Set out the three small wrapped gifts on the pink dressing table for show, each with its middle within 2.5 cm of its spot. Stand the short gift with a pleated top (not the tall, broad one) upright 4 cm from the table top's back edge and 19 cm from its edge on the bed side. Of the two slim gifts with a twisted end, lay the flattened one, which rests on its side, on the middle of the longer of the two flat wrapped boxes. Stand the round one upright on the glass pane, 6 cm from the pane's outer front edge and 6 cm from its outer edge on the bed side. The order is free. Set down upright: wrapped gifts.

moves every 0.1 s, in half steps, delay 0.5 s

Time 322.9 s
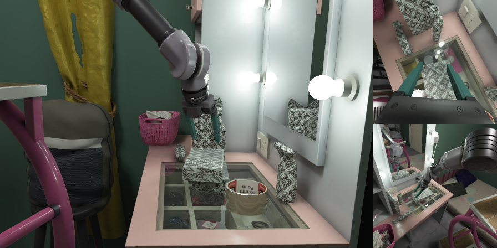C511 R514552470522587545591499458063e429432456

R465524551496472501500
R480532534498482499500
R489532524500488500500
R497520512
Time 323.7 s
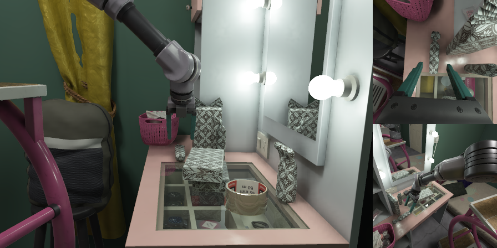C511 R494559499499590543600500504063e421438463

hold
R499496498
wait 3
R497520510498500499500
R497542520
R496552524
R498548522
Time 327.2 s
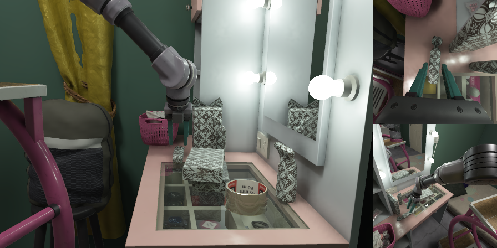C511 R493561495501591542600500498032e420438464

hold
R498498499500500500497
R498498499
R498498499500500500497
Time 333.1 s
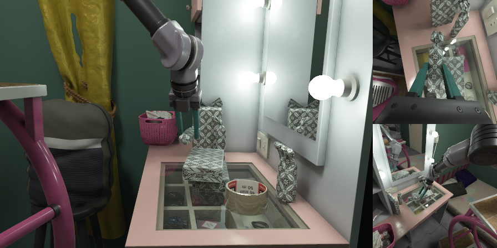C511 R503548464510590542597500477035e426425455

R502518492
R499506498
hold
hold
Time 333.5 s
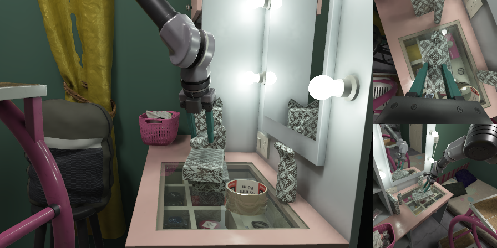C511 R511548449514590540594500466035e434425449

hold
R498496499
hold
R498496501
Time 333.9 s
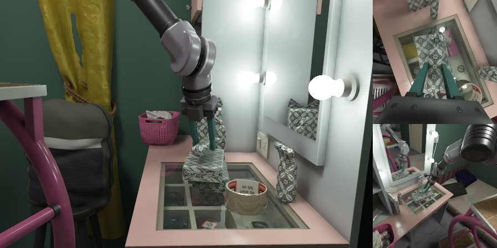C511 R512552447515590540593500463035e437428449

Re494504507
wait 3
R499512498
R499524498498500499500
R497526497
R496516501
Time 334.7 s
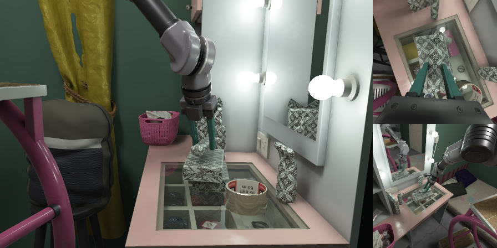C511 R512552447515590540593500463035e436428450

R498506499
R500502500501500498524
hold
R498500499500500500500
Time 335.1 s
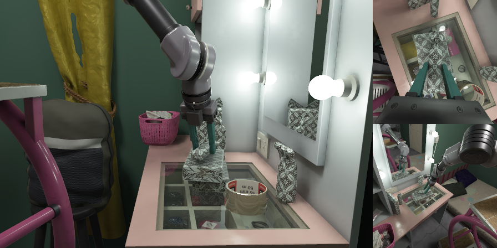C511 R512555447515591539593500464035e437430450

hold
hold
R498498499
hold
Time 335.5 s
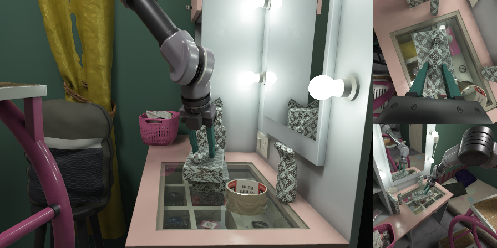C511 R512557447516591539593499463035e437432450

hold
R496478493
R494458492
R498442514502502499500
R507438543505504497500e471466509
R514444568507504498500e469480514
R520456584507504498500e472492517
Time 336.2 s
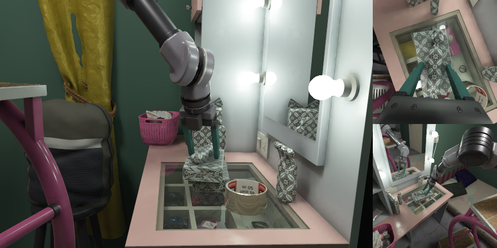C511 R512557447516591539593500463059e438432450

R523468589507504496500e479504517
R522476593509504496500e482512520
R525486592509504496500e486522519
R525492592507502496500e490530520
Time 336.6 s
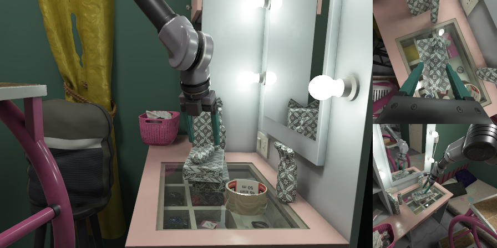C511 R512549449517590540593500462059e434425450

R523502581505502497500
R520508570505502497500
R516518548505502497500
R510522530
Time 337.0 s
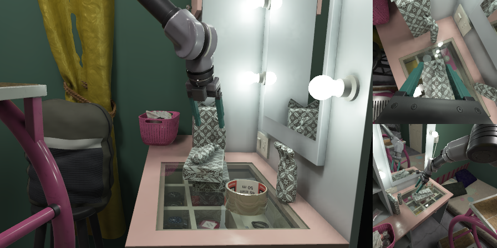C511 R517540469520587545591500459059e429425454

R505516512
hold
hold
hold
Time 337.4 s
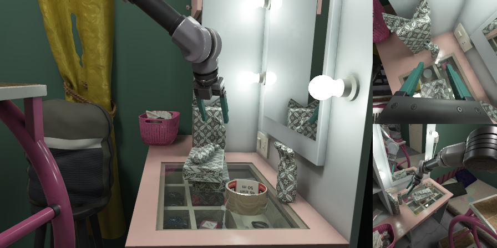C511 R522541486522585548591500458059e428432457

hold
hold
hold
hold
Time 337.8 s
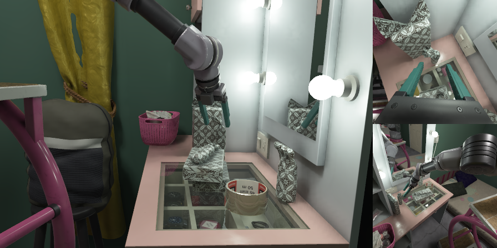C511 R524544491523584549591500457059e429436458

R504516509
R511538522
R516558533e514564508
R517562538e515574506
R515560535
R513546528
R507532521
R505520514
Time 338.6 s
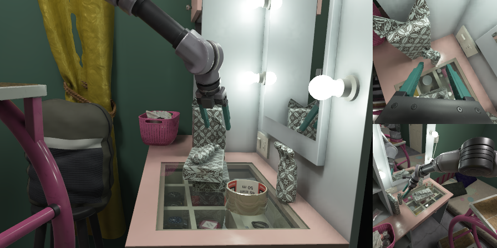C511 R525548493523584549591500458059e430440458

R503508505
hold
hold
R498496499500500500470
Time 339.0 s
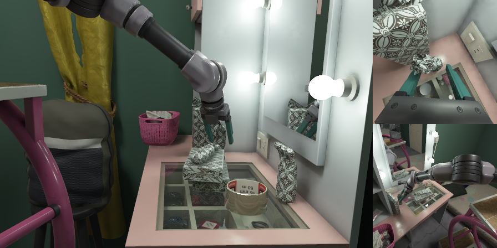C511 R528561500523584549591500458059e433453459

R498496499
hold
hold
R499496498501500498495
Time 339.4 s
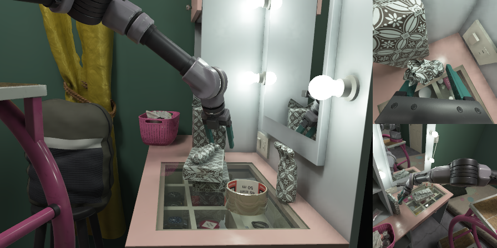C511 R529564502523584549591500457059e434457458

hold
hold
R499478498500500500507
R498458493
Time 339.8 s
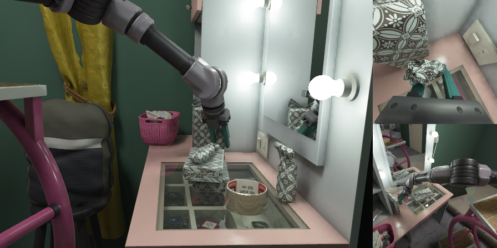C511 R529564502523584549591500457032e434457458

R497436481500502500500e487452503
R496424464500504500500e483438502
R492420446502506501500e482426497
R490424429502508501500
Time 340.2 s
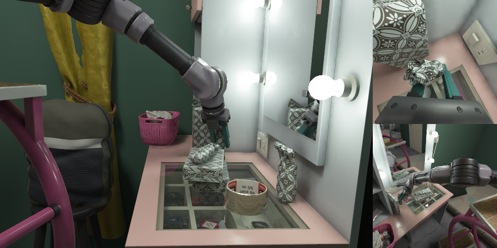C511 R529564502523584549591500457032e434456458

R488432416500510500500
R488440409500512500500
R483454404500514500500e490442485
R482464400500514500500e492452485
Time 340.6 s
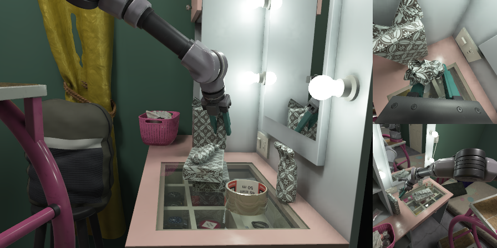C511 R529551497525584549590500456032e432447459

R478474399500514500500e496458484
R479482397500514500500e501462480
R477492396500514500500e505470481
R475498396499516502500e509476482
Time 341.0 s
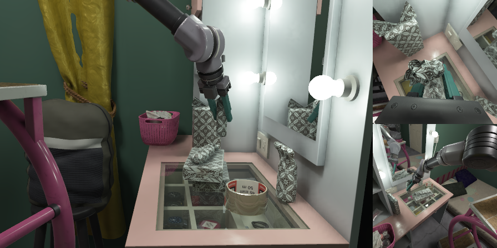C511 R527537479529583548586500448032e429430456

R473502395499516502500e511482482
R471508395498516499500
R470516398500514500500
R469522402500514500500e526506482
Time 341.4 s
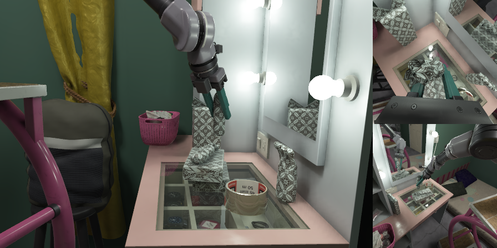C511 R523533457534583545580500440032e428421452

R466530404499514502500e531518486
R465538409498514501500
R464550413498512501500
R462558421499512502500
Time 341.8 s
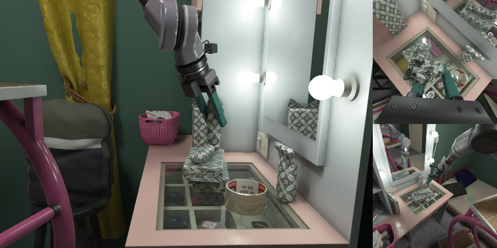C511 R518534438538583541573500432032e431417448

R466558435500512500500
R474554449500510500500e530556498
R481546470498508499500
R490536485498506499500
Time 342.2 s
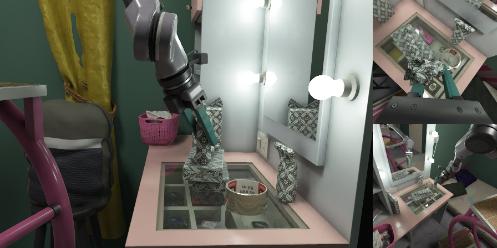C511 R511542415542584535565500424032e437420444

R495520495
hold
hold
hold
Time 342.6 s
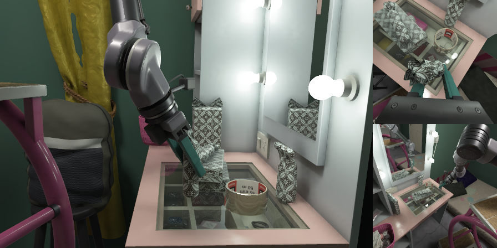C511 R505555402544584532559500419032e445430442

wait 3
R499498502
hold
R498498501
hold
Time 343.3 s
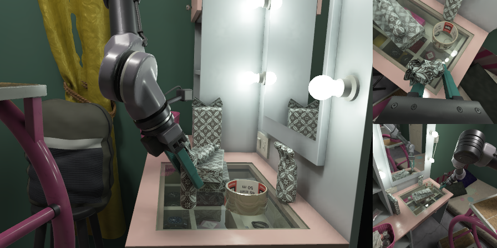C511 R505559401545584531557500418032e447436443

R498500499502500501500
R498512499
R499522498
R499522498
R499514498
R498508499
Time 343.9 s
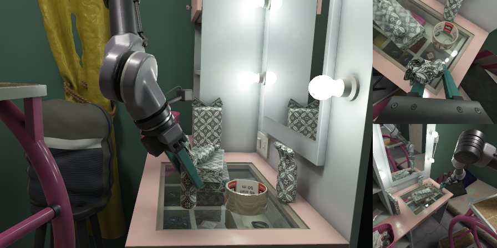C511 R505559401545584531557500418032e447436443

R499504502500500500524
hold
hold
hold
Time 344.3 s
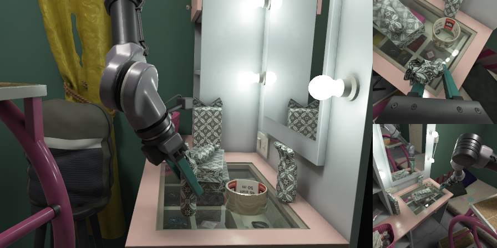C511 R505563401544584531557500418032e449439443

R498498499
hold
hold
hold
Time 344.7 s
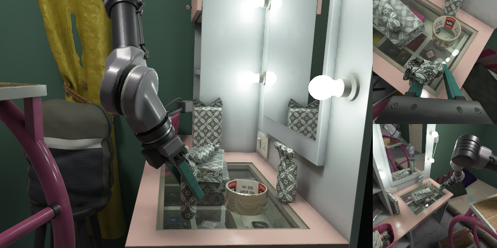C511 R505564401544584531557500418052e449441443

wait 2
R489482495
R480464488
R472446482e489454495
R467434476e486442490
R461426475e483432485
R463422475e481426480
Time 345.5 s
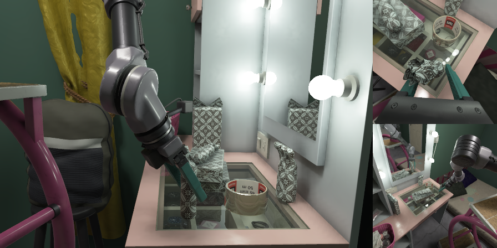C511 R505564401544584531557500418056e449441443

R465426476e479428480
R468432479
R475444485
R482456489
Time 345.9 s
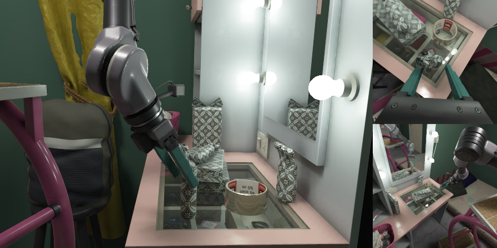C511 R500556398544584531557500418056e447432441

R491474493
R494490498
hold
hold
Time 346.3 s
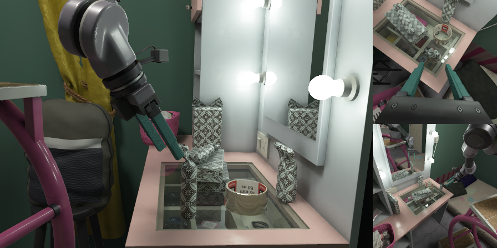C511 R492539392544584531557500418056e442416437

hold
hold
hold
hold
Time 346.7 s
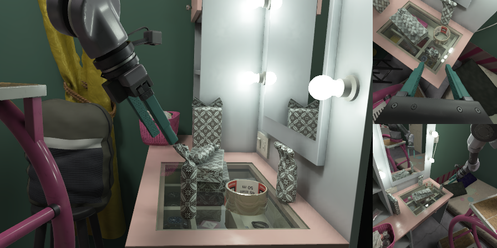C511 R490533391544584531557500418056e440410435

hold
hold
hold
hold
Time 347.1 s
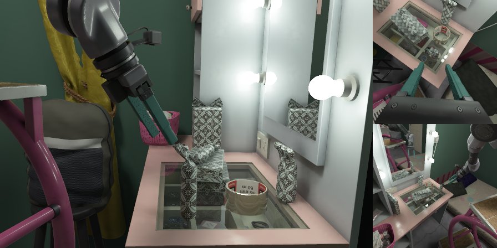C511 R490533391544584531557500418056e440410435

hold
hold
hold
hold
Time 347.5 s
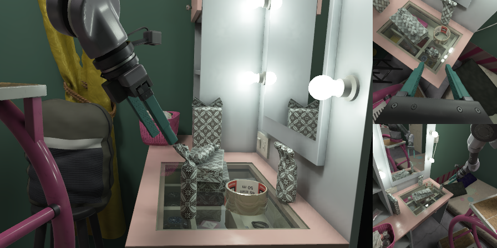C511 R490533391544584531557500418056e440410435

done
